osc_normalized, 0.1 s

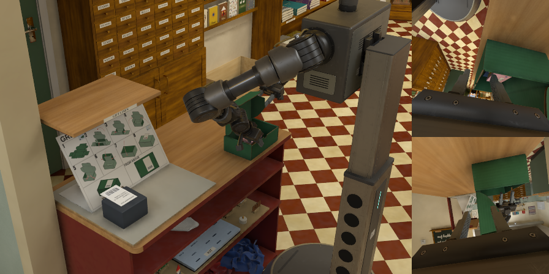R 474 -164 134, 4 93 -37, -100 2 -7, 46. L 349 70 79, 0 -65 -76, 100 -2 1, 46. Base. Camera -655 1751 1213, 52 -69 -50, -80 -60 0

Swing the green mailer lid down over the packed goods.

[-0.010, -0.004, 0.042, 0.002, -0.118, 0.002, 0.16, 0.042, 0.091, 0.081, -0.068, -0.093, -0.027, 0.16, 0.000, 0.000, 0.000]
